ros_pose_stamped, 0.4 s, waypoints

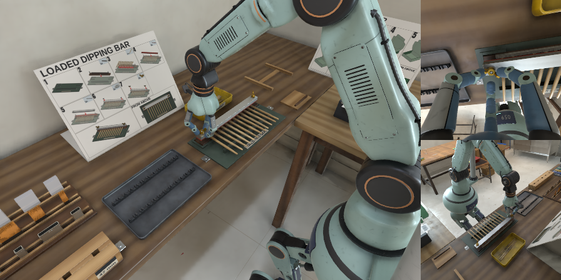R 462 -45 60, 1 0 -100, -73 -68 0, 23, tips 0 -19 146, 18 10 147, -16 10 147. Base. Camera 85 504 634, 39 -62 -68, -84 -55 2
pose: {position: {x: 0.4622, y: -0.0450, z: 0.0600}, orientation: {x: 0.917, y: -0.399, z: 0.003, w: 0.000}}
gripper: {position: 0.0230}
thumb: {thumb_x: 0.0000, thumb_y: -0.0189, thumb_z: 0.1463}
index: {index_x: 0.0184, index_y: 0.0099, index_z: 0.1472}
middle: {middle_x: -0.0160, middle_y: 0.0096, middle_z: 0.1468}
base: {forward: 0.0000, left: 0.0000, turn_left: 0.000}

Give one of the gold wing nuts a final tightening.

pose: {position: {x: 0.4615, y: -0.0469, z: 0.0600}, orientation: {x: 0.938, y: -0.346, z: 0.003, w: 0.000}}
gripper: {position: 0.0267}
thumb: {thumb_x: 0.0000, thumb_y: -0.0255, thumb_z: 0.1473}
index: {index_x: 0.0082, index_y: 0.0146, index_z: 0.1430}
middle: {middle_x: -0.0211, middle_y: 0.0116, middle_z: 0.1468}
